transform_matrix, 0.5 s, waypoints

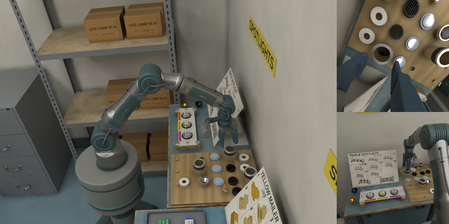R 623 -32 99, -6 0 -100, -98 -19 6, 60. Base. Camera 389 -1159 1183, -2 80 -60, 99 -5 -10
matrix: 0.191 -0.980 -0.059 0.623 -0.981 -0.192 0.000 -0.032 -0.012 0.058 -0.998 0.099; gripper: 0.060
base: 0.000 0.000 0.000

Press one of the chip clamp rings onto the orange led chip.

matrix: 0.522 -0.853 -0.009 0.710 -0.853 -0.522 0.004 -0.071 -0.008 0.006 -1.000 0.088
